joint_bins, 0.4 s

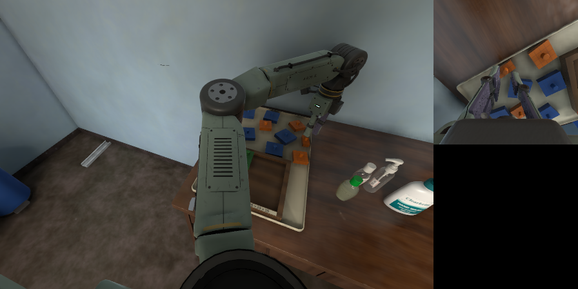R joints -27 101 87 77 -100 -96 72, 810 -123 69, -1 0 -100, -85 53 1, 23. Torso joints 567. Base. Camera 231 27 516, 65 23 -73, 34 -94 0

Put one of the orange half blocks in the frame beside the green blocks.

128 127 128 129 129 129 128 48 128 128 128 128
